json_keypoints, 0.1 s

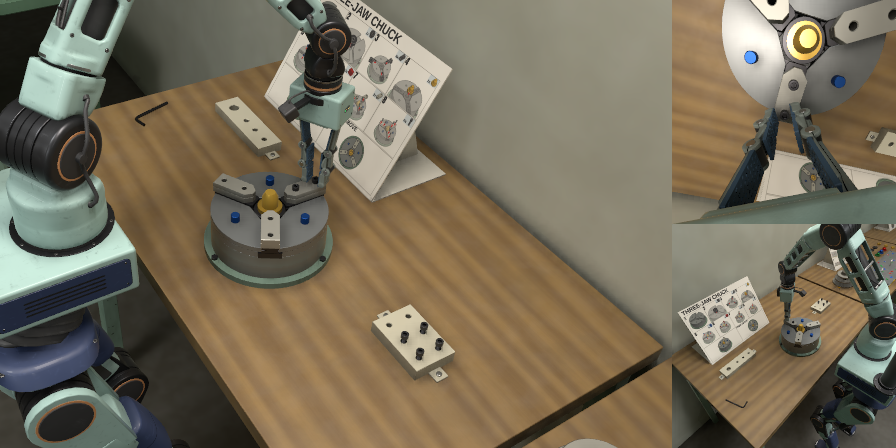R 484 -1 132, 0 -1 -100, -49 87 -1, 20. Base. Camera -210 -955 1049, 47 59 -66, 82 -56 8
{"arm": {"points": [483.5, -0.5, 252.1, 493.4, -18.6, 132.2, 473.7, 16.2, 132.0]}, "base": [0.0, 0.0, 0.000]}

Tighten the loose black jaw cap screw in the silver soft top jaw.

{"arm": {"points": [483.4, -0.6, 252.0, 500.9, -11.3, 132.1, 466.5, 8.9, 131.9]}, "base": [-0.1, 0.1, 0.000]}
